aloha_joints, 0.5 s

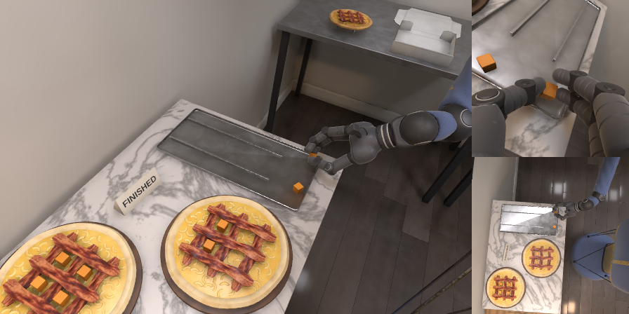R joints 41 64 -110 131 45 -49 115, 531 -238 55, 74 19 -64, 46 -84 29, 10, tips 0 -18 176, 15 12 177, -15 18 178. Torso joints 917. Base. Camera 381 441 702, 35 -60 -72, -82 -56 6
[0.709, 1.112, -1.919, 2.290, 0.791, -0.853, 2.014, 0.07, 0.000, -0.018, 0.176, 0.015, 0.012, 0.177, -0.015, 0.018, 0.178, 0.917, 0.000, 0.000, 0.000]

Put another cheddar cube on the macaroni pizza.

[0.885, 1.130, -1.932, 2.344, 0.372, -0.746, 2.136, 0.00, 0.000, -0.014, 0.175, 0.015, 0.012, 0.177, -0.015, 0.012, 0.177, 0.916, 0.000, 0.000, 0.000]
